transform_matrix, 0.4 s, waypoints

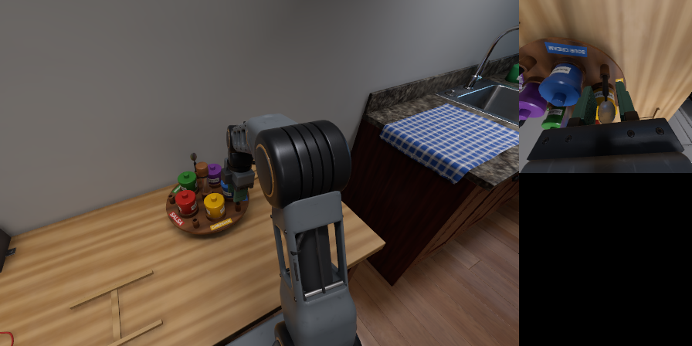R 498 -43 132, 0 14 -99, -100 -2 0, 33. Base. Camera 15 128 660, 67 -34 -66, -46 -89 0
matrix: 0.016 -1.000 -0.004 0.498 -0.990 -0.017 0.141 -0.043 -0.141 0.001 -0.990 0.132; gripper: 0.033
base: 0.000 0.000 0.000

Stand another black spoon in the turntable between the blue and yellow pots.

matrix: 0.017 -1.000 0.001 0.498 -1.000 -0.017 0.001 -0.042 -0.001 -0.001 -1.000 0.138; gripper: 0.019
base: 0.001 0.000 0.000
